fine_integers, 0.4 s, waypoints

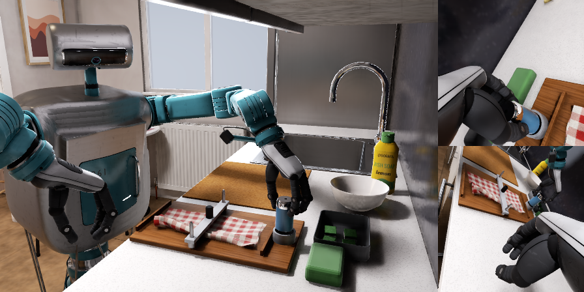R 490 -319 1036, 0 0 -100, 40 92 0, 20, tips 15 29 124, 21 64 125, 4 64 125. L 687 23 1002, 0 0 -100, -97 26 0, 31, tips 15 -22 124, 21 -68 125, 3 -68 125. Base. Camera 980 -628 1322, -56 79 -26, 82 57 -1
48974,-31878,103609,-6443,-30748,48,2025,1499,2904,12386,2139,6434,12486,411,6426,12504,68721,2346,100194,-19129,24880,8,3067,1536,-2227,12419,2087,-6783,12536,338,-6804,12532,0,0,0

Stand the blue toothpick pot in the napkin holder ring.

48992,-31888,103600,-6442,-30748,46,2046,1506,2973,12444,2142,6441,12484,408,6529,12502,68717,2323,99246,-19135,24852,14,1571,1629,-3890,12027,2035,-5702,12251,387,-6146,12332,11,-5,1
